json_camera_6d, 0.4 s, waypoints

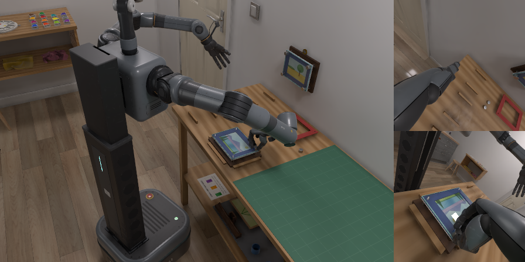R 263 68 1560, -6 76 64, -71 -48 51, 10, tips 14 32 123, 25 59 125, 6 59 124, -14 43 56. L 153 -366 1837, 55 80 -22, -22 -11 -97, 27, tips 58 -103 74, 33 -140 101, 6 -153 101, -22 -144 97. Base. Camera 1867, 0 -79 -61
{"right": {"position": [0.263, 0.068, 1.560], "rotation": [-0.700, 0.430, -0.571, -0.712, -0.483, 0.509], "gripper": 0.010, "thumb": [0.014, 0.032, 0.123], "index": [0.025, 0.059, 0.125], "middle": [0.006, 0.059, 0.124], "ring": [-0.014, 0.043, 0.056]}, "left": {"position": [0.153, -0.366, 1.837], "rotation": [0.802, -0.586, -0.114, -0.220, -0.113, -0.969], "gripper": 0.027, "thumb": [0.058, -0.103, 0.074], "index": [0.033, -0.140, 0.101], "middle": [0.006, -0.153, 0.101], "ring": [-0.022, -0.144, 0.097]}, "base": [0.000, 0.000, 0.000]}

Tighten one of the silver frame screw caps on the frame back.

{"right": {"position": [0.263, 0.068, 1.560], "rotation": [-0.668, 0.456, -0.588, -0.744, -0.416, 0.523], "gripper": 0.000, "thumb": [0.016, 0.036, 0.122], "index": [0.025, 0.057, 0.124], "middle": [0.006, 0.057, 0.124], "ring": [-0.014, 0.043, 0.056]}, "left": {"position": [0.153, -0.366, 1.837], "rotation": [0.803, -0.585, -0.114, -0.220, -0.113, -0.969], "gripper": 0.026, "thumb": [0.058, -0.103, 0.074], "index": [0.034, -0.142, 0.097], "middle": [0.006, -0.152, 0.102], "ring": [-0.022, -0.144, 0.097]}, "base": [0.000, 0.000, 0.000]}
